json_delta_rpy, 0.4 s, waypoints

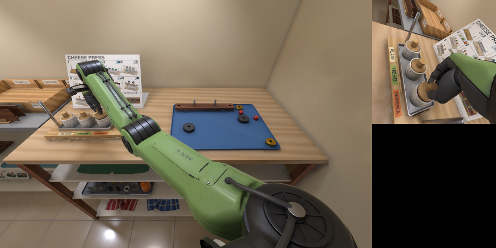R 767 -57 983, 2 -2 -100, 98 21 2, 14, tips 14 32 124, 24 60 125, 6 61 125, -10 43 56. Base. Head -38 41. Camera 117 -52 1352, 59 -46 -66, -61 -79 0

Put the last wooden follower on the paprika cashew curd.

{"arm": {"position": {"x": 0.1, "y": -0.1, "z": -12.7}, "rotation": {"roll": -0.1, "pitch": -0.2, "yaw": 0.1}, "grip": 0.00, "thumb": {"thumb_x": 0.8, "thumb_y": 13.0, "thumb_z": -4.0}, "index": {"index_x": -1.6, "index_y": -7.1, "index_z": -2.2}, "middle": {"middle_x": -0.2, "middle_y": -5.8, "middle_z": -3.0}, "ring": {"ring_x": 0.0, "ring_y": -0.8, "ring_z": 0.7}}, "head": {"pan": 0.1, "tilt": 0.1}}
